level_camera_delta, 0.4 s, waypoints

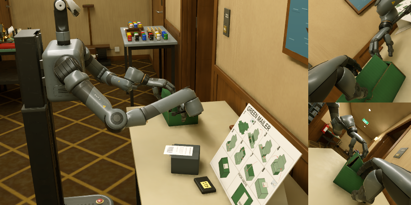R 126 729 1714, -6 86 51, -11 -52 85, 45, tips 16 16 123, 26 77 124, 6 78 125, -15 77 121. L 58 686 1847, 48 88 3, -87 47 19, 48, tips 17 -16 124, 27 -82 125, 6 -79 125, -15 -72 121. Base. Camera 1605, -1 36 93, 100 2 0

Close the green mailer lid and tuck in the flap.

R500510502497500501499t500500500i500497500m500501501r500500500 L491507506495499533493t500500500i499507500m500502500r500495500 B500500500
